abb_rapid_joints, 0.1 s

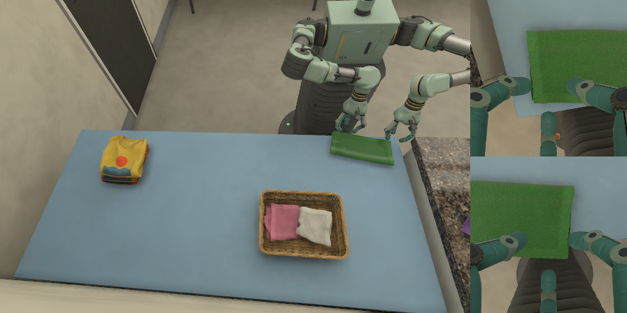R joints 110 16 -106 121 -120 92 26, 425 -31 910, 25 -3 -97, -62 -77 -13, 49, tips 0 -33 146, 28 16 147, -28 16 147. L joints 107 41 -105 123 -122 90 -14, 467 157 911, 25 -5 -97, 31 -94 13, 43, tips 0 30 146, 25 -15 147, -25 -15 146. Torso joints 280. Base. Camera 1113 -409 1835, -49 -10 -87, -8 99 -7
T_ROB_R: MoveAbsJ [110.3,16.3,-105.9,121.2,-119.7,91.7,26.3], vmax, fine, tool0;
T_ROB_R: g_MoveTo 49.4;
T_ROB_R: Set_thumb [0.0,-33.1,146.5];
T_ROB_R: Set_index [28.3,16.2,146.6];
T_ROB_R: Set_middle [-28.0,16.1,146.5];
T_ROB_L: MoveAbsJ [107.1,40.5,-104.7,122.9,-121.8,89.9,-14.3], vmax, fine, tool0;
T_ROB_L: g_MoveTo 42.6;
T_ROB_L: Set_thumb [0.0,29.7,146.4];
T_ROB_L: Set_index [25.0,-14.8,146.5];
T_ROB_L: Set_middle [-25.1,-14.9,146.3];
Set_torso [280.0];
Set_base [0.0,0.0,0.0];

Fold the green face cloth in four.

T_ROB_R: MoveAbsJ [109.6,17.4,-105.2,122.5,-121.0,92.5,32.1], vmax, fine, tool0;
T_ROB_R: g_MoveTo 56.6;
T_ROB_R: Set_thumb [0.0,-36.1,146.4];
T_ROB_R: Set_index [31.9,17.9,146.5];
T_ROB_R: Set_middle [-31.4,18.2,146.4];
T_ROB_L: MoveAbsJ [107.1,38.5,-104.7,120.8,-120.2,89.9,-17.1], vmax, fine, tool0;
T_ROB_L: g_MoveTo 44.1;
T_ROB_L: Set_thumb [0.0,30.3,146.4];
T_ROB_L: Set_index [25.6,-15.1,146.5];
T_ROB_L: Set_middle [-25.7,-15.4,146.3];
Set_base [0.3,0.0,0.0];
